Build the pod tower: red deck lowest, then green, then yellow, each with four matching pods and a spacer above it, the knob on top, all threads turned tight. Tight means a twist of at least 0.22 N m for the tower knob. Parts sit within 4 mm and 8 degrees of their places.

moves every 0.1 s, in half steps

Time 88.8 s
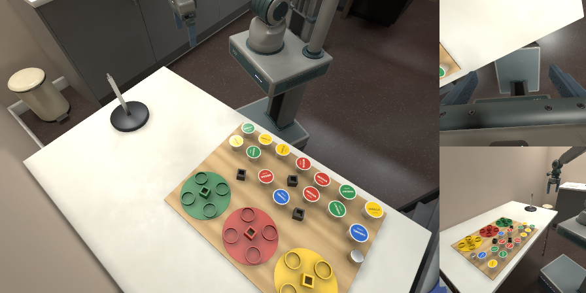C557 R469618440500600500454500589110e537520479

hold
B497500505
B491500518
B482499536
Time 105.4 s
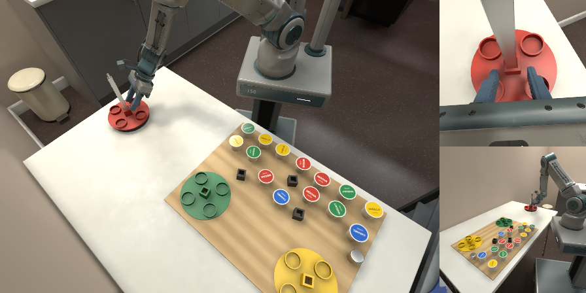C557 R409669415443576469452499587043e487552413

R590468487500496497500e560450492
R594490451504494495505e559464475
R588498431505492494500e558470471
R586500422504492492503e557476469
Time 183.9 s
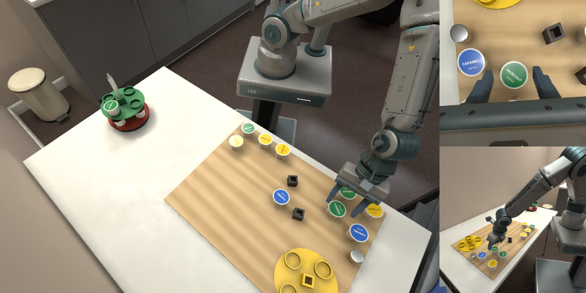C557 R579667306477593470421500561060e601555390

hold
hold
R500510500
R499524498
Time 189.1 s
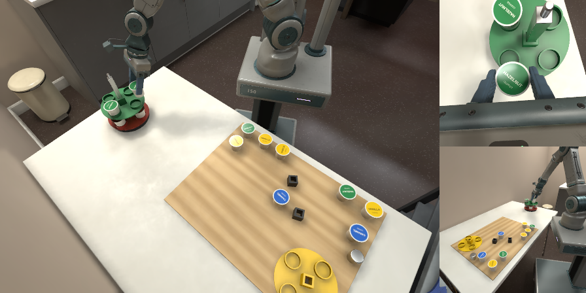C557 R420649412469593479445500583049e501534437

R417508566
R433506554
R455504539500502503500
R477502520
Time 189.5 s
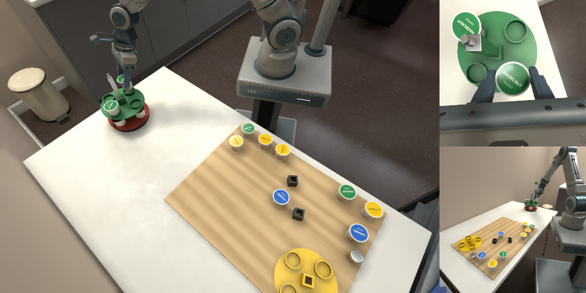C557 R406650424468592479445500584049e492540442

hold
hold
hold
hold
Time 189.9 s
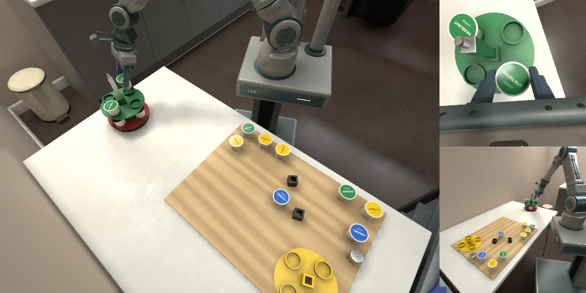C557 R406650424468592479445499584049e491540442

R500514500
R500530500500500497500
R502536499
R500530500
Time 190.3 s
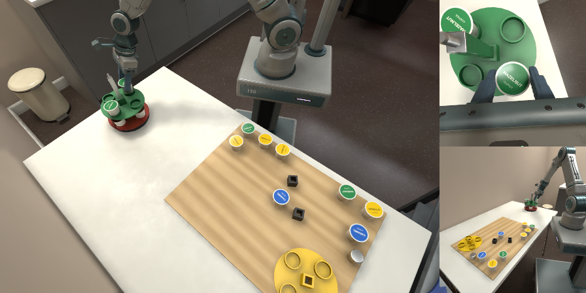C557 R405655424469593480445500584049e489542442

R503518500
hold
hold
hold
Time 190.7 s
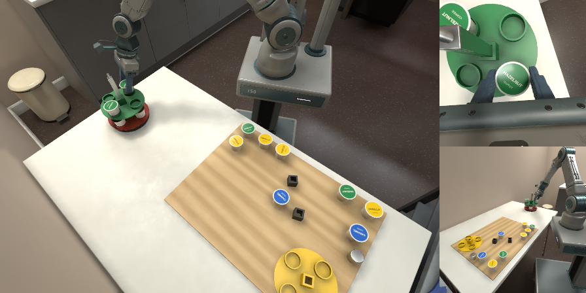C557 R406657424469593480445500584049e488543443

hold
R500500500500500500511
hold
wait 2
R500488500
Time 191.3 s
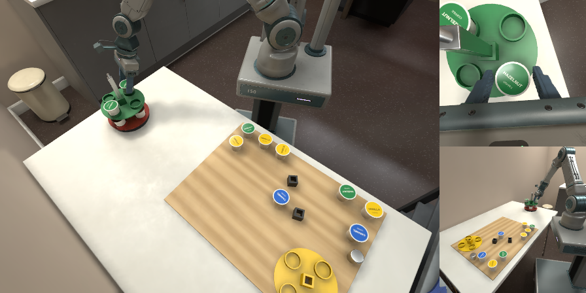C557 R406657424469593480445500584060e488543443

R500468500
R514448502
R542436503
R573446497
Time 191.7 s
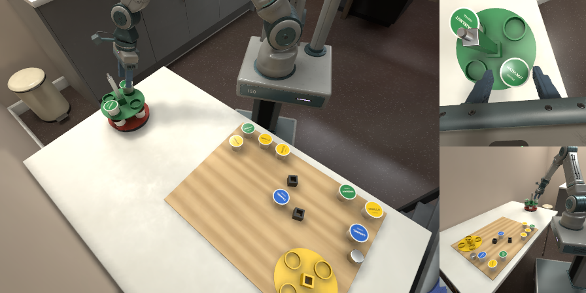C557 R409648424469593479445500584060e494538442

R598470483502498499500
R606494465502498496500
R606506447504498495500
R600510437504498495500
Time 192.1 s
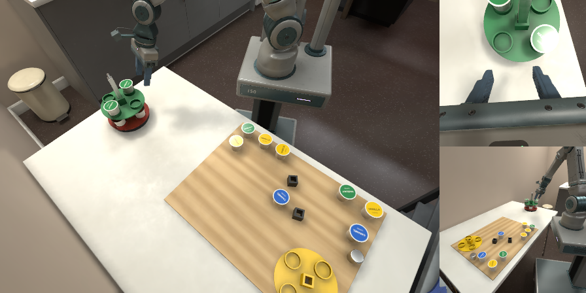C557 R427645420470593480445500583060e509529440

R596512432504498495500
R594514429504500495500
R593514427504498495500
R592514426502498493500
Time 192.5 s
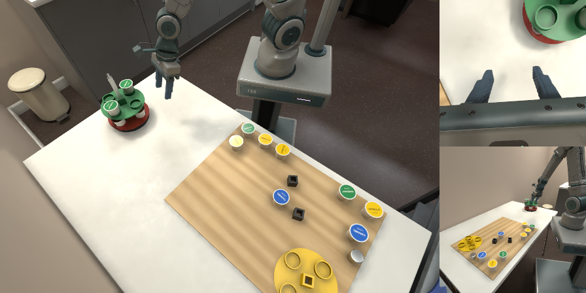C557 R449648404473595482444499583060e518526433

R590514427504498492500
R591514428505498494500
R593514427504498495500
R594514429504498495500
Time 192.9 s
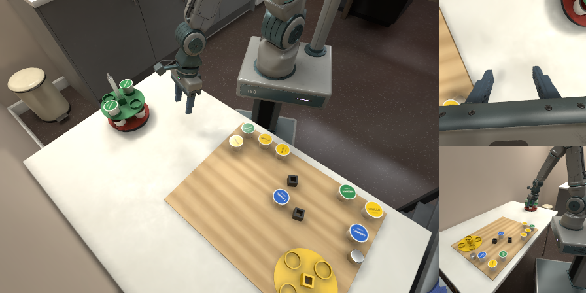C557 R467651389478596485443500582060e526525426

R595514430502498493500
R599514432502498493503
R599514435504500495500
R600514437504500495500
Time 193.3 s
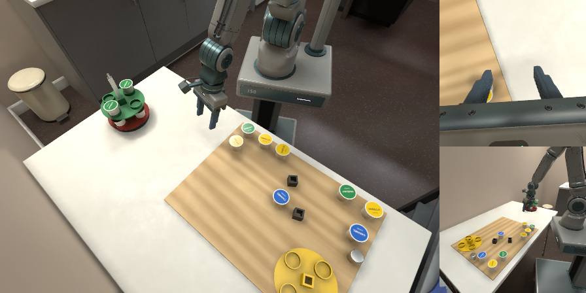C557 R487653375482597487442500581063e534525418

R601514438505498494500
R604512441502498493500
R603512444504498495500
R605514446504498495500
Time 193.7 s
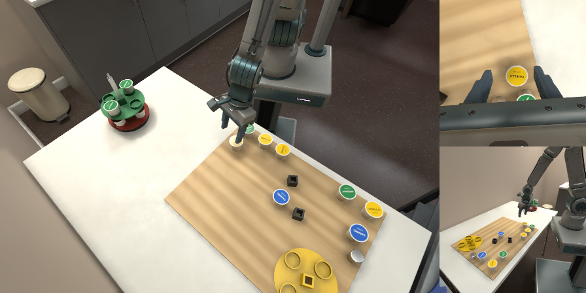C557 R507656363485598489441500581063e542526411

R605514446504498495500
R606514447502498493500
R607512449502498493500
R607512449505498494500
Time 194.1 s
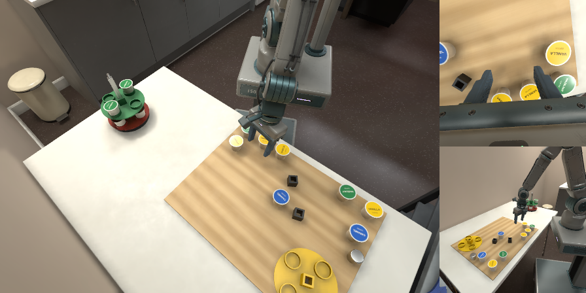C557 R528659352489599492440500580063e550529404

R606512447504498495500
R606514447504498495500
R606514447502498493500
R606514447502498493500
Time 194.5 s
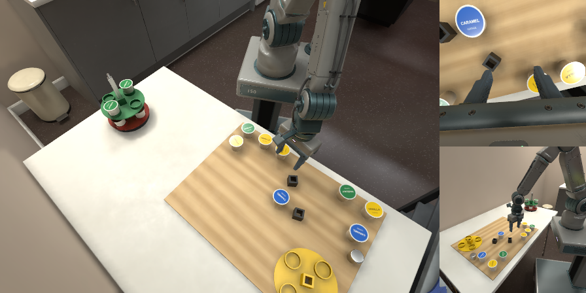C557 R550662341493600495439500579063e559533397

R606514447504498495500
R605512450504498495500e534532462
R604512449504498495500
R604512449502498493500
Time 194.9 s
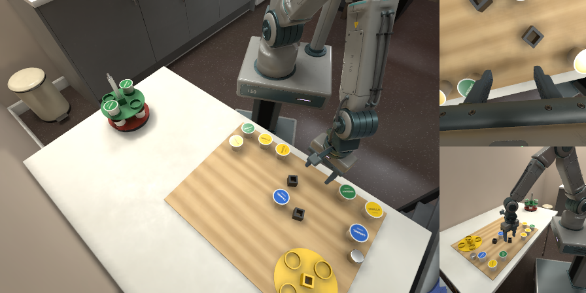C557 R571664331496600497438500579063e566539389

R604514449504498495500
R592512456504500495500
R569508465502500496500
R541504479
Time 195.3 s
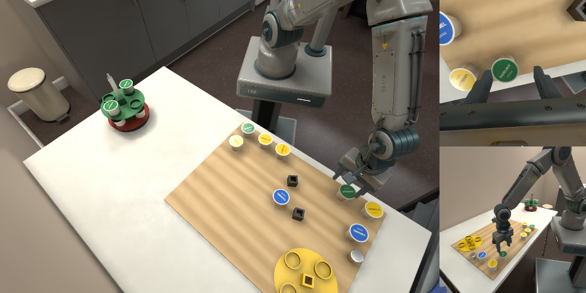C557 R589666321499600500438500578063e574547383

R518502491
hold
hold
hold
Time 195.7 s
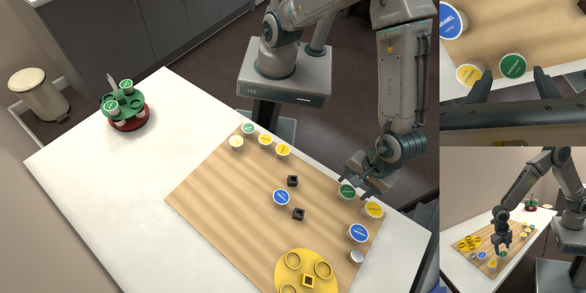C557 R592667320500600500438500578063e575548382

R500500500
R500506500
R500518500502500499500
R500528500
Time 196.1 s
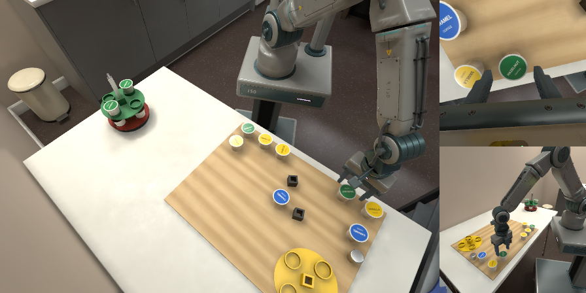C557 R592669320500600500438500578063e575549381

R499536498
R500536500500500500497
R500534500
R500524500500500500497
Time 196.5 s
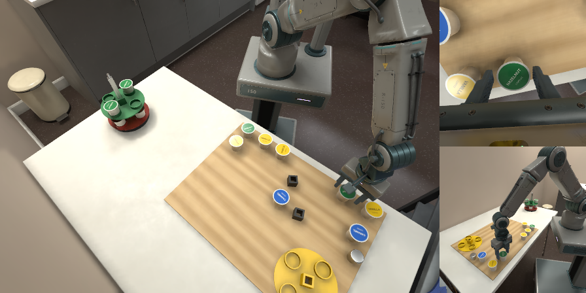C557 R592676320500600500438500578057e576553378

hold
R498502501500500500497
hold
R500500500500500500497
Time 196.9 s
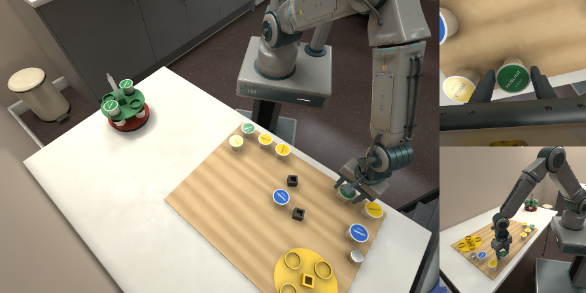C557 R592677320500600500438500578051e576554377

hold
R501500502500500500497
hold
R498496501500500500497
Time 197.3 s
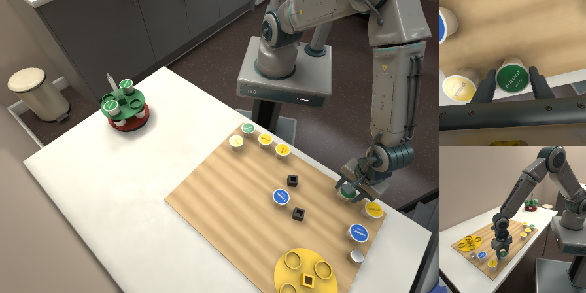C557 R592677320500600500438500578049e576554377

R494480502
R484460505
R458444514500504500500
R430438523500506500500
